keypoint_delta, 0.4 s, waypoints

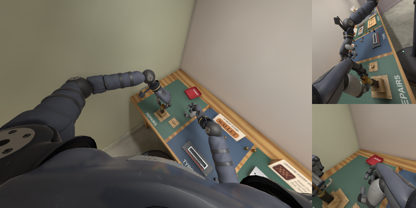R 196 614 311, -63 68 37, 50 0 86, 11, tips 17 28 107, 18 66 108, 6 43 74, -10 40 66, -22 39 60. L 44 591 333, -1 100 0, -88 0 47, 18, tips 15 -30 124, 24 -62 125, 7 -63 125, -10 -41 57, -22 -41 52. Base. Head 12 60. Camera 734, 0 86 50, 100 0 0

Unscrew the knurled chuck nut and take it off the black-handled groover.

R500500500503501504498501496t500500500i500499500m500500500r500500499l500500500 L499499500513501477492500522t502484494i498509497m499508497r499499499l500499499 B500500500
